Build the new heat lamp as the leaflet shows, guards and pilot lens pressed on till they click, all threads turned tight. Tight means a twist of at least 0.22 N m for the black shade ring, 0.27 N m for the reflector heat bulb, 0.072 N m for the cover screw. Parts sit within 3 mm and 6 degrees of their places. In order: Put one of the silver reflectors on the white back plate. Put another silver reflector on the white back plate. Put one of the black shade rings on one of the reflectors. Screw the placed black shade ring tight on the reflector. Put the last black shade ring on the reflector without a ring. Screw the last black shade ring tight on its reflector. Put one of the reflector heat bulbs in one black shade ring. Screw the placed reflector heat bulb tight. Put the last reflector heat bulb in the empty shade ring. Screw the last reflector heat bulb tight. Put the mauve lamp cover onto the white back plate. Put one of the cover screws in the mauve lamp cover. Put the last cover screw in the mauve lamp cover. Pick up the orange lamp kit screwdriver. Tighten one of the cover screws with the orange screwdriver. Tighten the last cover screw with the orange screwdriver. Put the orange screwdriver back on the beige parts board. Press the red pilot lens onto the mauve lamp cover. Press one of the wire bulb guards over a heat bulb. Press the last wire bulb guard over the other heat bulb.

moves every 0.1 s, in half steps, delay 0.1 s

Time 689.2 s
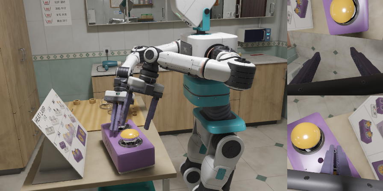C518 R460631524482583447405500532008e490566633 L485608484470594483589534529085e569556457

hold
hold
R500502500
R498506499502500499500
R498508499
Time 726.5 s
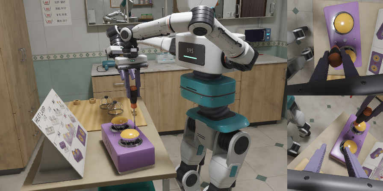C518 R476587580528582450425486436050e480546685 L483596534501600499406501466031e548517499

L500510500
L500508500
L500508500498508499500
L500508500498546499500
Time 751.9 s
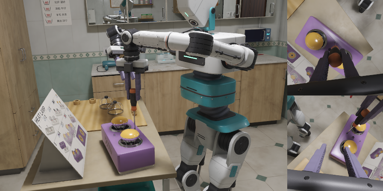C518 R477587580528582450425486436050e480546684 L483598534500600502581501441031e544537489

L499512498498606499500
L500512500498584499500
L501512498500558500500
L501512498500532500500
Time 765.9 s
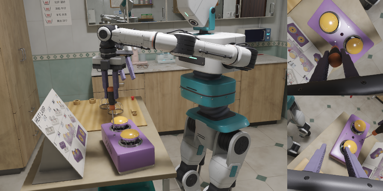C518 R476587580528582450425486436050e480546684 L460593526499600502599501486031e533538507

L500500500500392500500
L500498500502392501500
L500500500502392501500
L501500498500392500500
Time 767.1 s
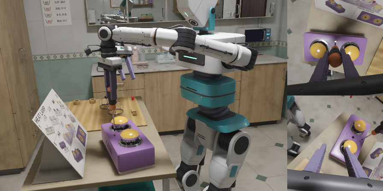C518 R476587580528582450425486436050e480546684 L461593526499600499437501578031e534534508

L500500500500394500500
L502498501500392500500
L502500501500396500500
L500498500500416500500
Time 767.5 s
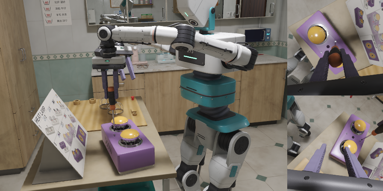C518 R476587580528582450425486436050e480546684 L461593526500600498400500497031e533531510

L500498500502442501500
L500500500500470500500
L500500500500490500500
hold
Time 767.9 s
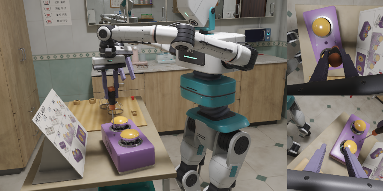C518 R476587580528582450425486436050e480546684 L461593526501600499405500469031e533531511

hold
L500506500
L500512500501500498500
L500514500
L500512500
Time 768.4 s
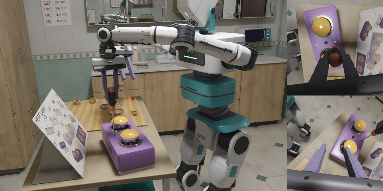C518 R476587580528582450425486436050e480546684 L461595526501600499405501469031e533532511

L501512498
L501510498
L500508500
L501508502500508500500
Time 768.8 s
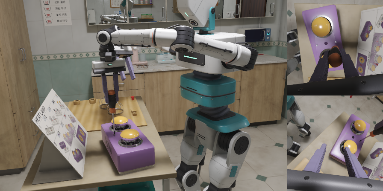C518 R476587580528582450425486436050e480546684 L460597526501600499405501469031e533533510

L501508502500546500500
L502506501501586498500
L500506500501606498500
L500506500501610498500
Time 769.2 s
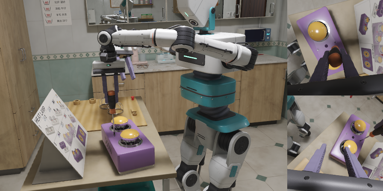C518 R476587580528582450425486436050e480546684 L460598526500600498401500513031e533534509

L500506500501608498500
L502506501501608498500
L502506499501610498500
L502506499501610498500
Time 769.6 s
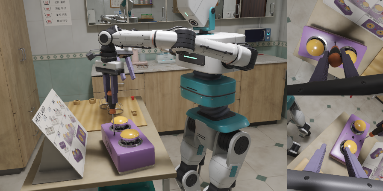C518 R476587580528582450425486436050e480546684 L460598526498600498443501582031e534535507

L501506498501610498500
L501506498501610498500
L500506500499608498500
L502506501499608498500
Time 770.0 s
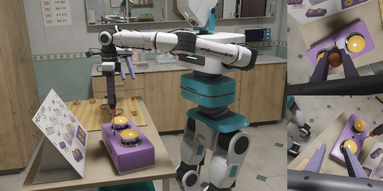C518 R476587580528582450425486436050e480546684 L460598526498600500512500599031e534537506

L502506499499610498500
L501506498501610498500
L501506498501608498500
L501506498498608499500
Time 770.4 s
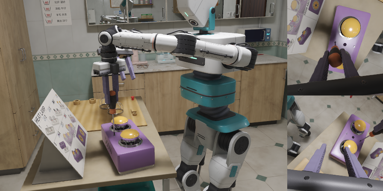C518 R476587580528582450425486436050e480546684 L460598526499600501581500558031e533539505

L502506499498610499500
L501506498500610500500
L501506498500610500500
L501506498500608500500
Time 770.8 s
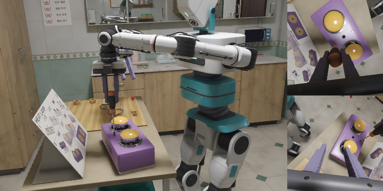C518 R476587580528582450425486436050e480546684 L461598526500600502595501469031e533540505

L500506500500608500500
L498506499500608500500
L498506499500600500500
L500506500500582500500
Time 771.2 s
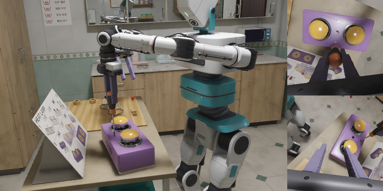C518 R476587580528582450425486436050e480546684 L461598526501600501543501410031e532541507

L500506500500548500500
L500506500500518500500
hold
hold
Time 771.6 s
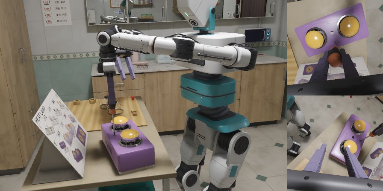C518 R476587580528582450425486436050e480546684 L461598526501600501514500401031e532542507

L498498499
L498492499500492500500
L500490500500454500500e501486502
L500494500500414500500
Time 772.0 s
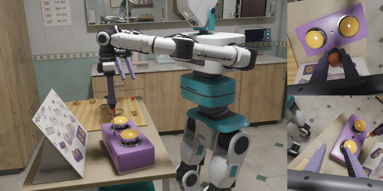C518 R476587580528582450425486436050e480546684 L461597526502600501516501401031e532541507

L500498500500396500500
L498498501502392501500
L500498500502392501500
L500500500500392500500
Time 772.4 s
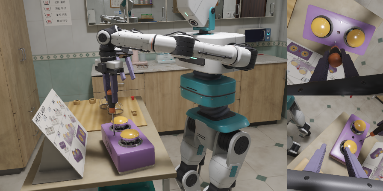C518 R476587580528582450425486436050e480546684 L460597526501600502578501438031e532539507

L500500500500392500500
L500500500500392500500
L501500498500392500500
L500500500500392500500
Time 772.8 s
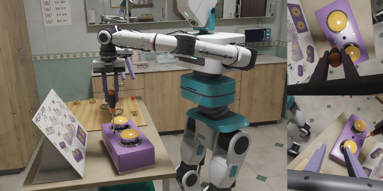C518 R476587580528582450425486436050e480546684 L460597526499600501599500516031e533538506

L498498499500392500500
L500498500500394500500
L500500500500392500500e503486505
L500500500500392500500
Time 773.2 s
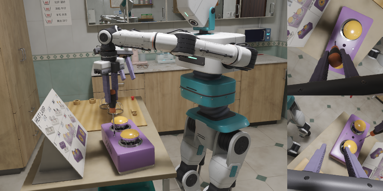C518 R476587580528582450425486436050e480546684 L461597526499600500546500589031e533536506

L500498500500392500500
L500498500500392500500
L500500500500392500500
L500500500500392500500
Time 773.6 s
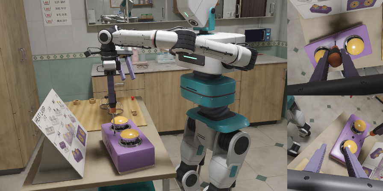C518 R476587580528582450425486436050e480546684 L460596526499600499466500594031e533535507

L500500500498392499500
L500500500498392499500
L502500501500392500500
L501498498500396500500
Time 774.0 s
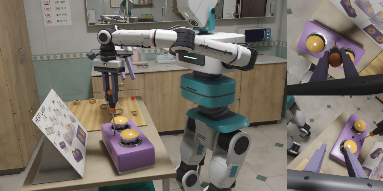C518 R476587580528582450425486436050e480546684 L460597526500600498412501547031e533534509

L501498498500418500500
L502500501500446500500
L502508501500472500500
L500514500500498500500
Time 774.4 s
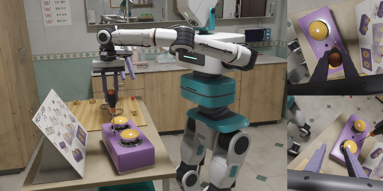C518 R476587580528582450425486436050e480546684 L461597526501600499401501484031e533533510

L500512500500546500500
L500508500501588498500
L500508500501606498500
L502508501501610498500
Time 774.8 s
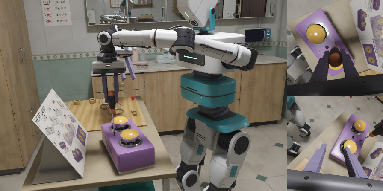C518 R477587580528582450425486436050e480546684 L460598526500600498404500526031e533535508

L502508501501610498500
L502508501501610498500
L502508501501610498500
L502508501501610498500
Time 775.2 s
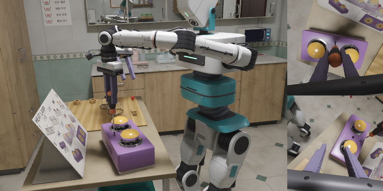C518 R476587580528582450425486436050e480546684 L460598526498600499455501589031e533536506

L501508498501610498500
L501508498501610498500e499504498
L502508501499610498500
L502508501498610499500
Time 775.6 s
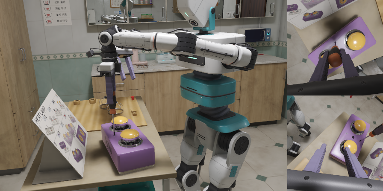C518 R476587580528582450425486436050e480546684 L460598526498600500535500594031e534537505

L501508498499610498500
L501508498499610498500
L501508498498610499500
L501508498500610500500
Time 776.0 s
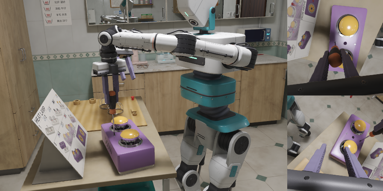C518 R476587580528582450425486436050e480546684 L460598526499600501593501537031e533539505

L501508498500610500500
L500508500498610499500
L500508500498610499500
L501508498500610500500
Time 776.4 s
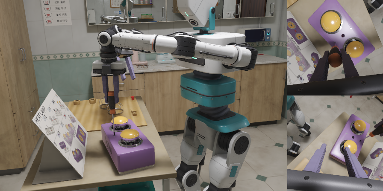C518 R477587580528582450425486436050e480546684 L461598526500600502590501457031e532540506

L499508498500610500500
L498508499500606500500
L500508500500584500500
L500508500500558500500
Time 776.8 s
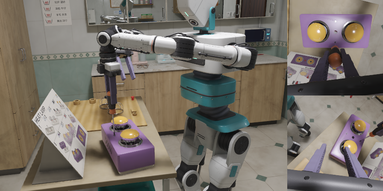C518 R477587580528582450425486436050e480546684 L461598526501600501540501408031e532541507

L500508500500530500500
hold
hold
L498500499
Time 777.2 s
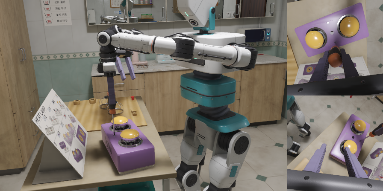C518 R477587580528582450425486436050e480546684 L461598526501600501514500401031e532541507

L498494499500494500500
L500492500500456500500
L499494502500414500500
L499498502500396500500
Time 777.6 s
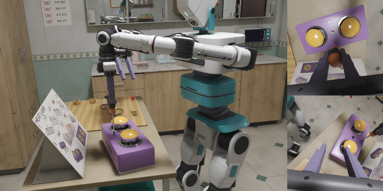C518 R476587580528582450425486436050e480546684 L461597526501600501529501404031e532541507

L498500499500392500500
L498500499500392500500
L500498500500392500500e507490496
L500498500500392500500
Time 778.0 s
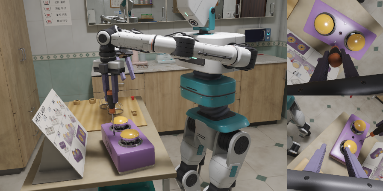C518 R476587580528582450425486436050e480546684 L460597526500600501594500465031e532539506

L500500500500392500500
L500500500500392500500
L501500498499392502500
L501500498499392502500
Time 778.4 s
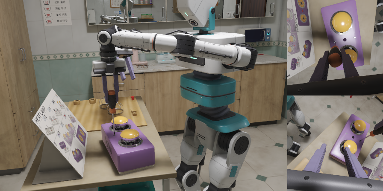C518 R476587580528582450425486436050e480546684 L460597526500600501593500536031e533538506

L500498500502392501500
L500498500502392501500
L500500500500392500500
L500500500498392499500e499488510
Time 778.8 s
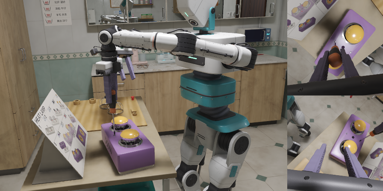C518 R476587580528582450425486436050e480546684 L460597526498600500536500593031e534537505

L500500500500392500500
L500498500500392500500
L501498498500392500500
L500500500500392500500
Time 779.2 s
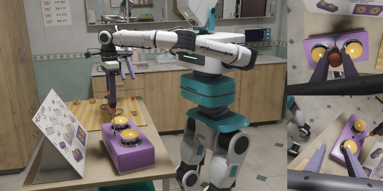C518 R476587580528582450425486436050e480546684 L460597526499600499456500590031e533535507

L499500502500392500500
L500500500500392500500
L502500501500398500500
L502500501500420500500
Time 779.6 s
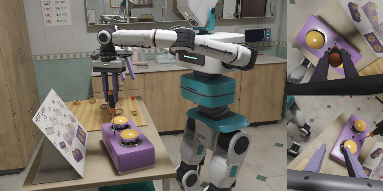C518 R476587580528582450425486436050e480546684 L460597526500600499402500518031e533534509

L501500498500444500500
L500506500501472498500
L500514500501500498500
L500512500500544500500
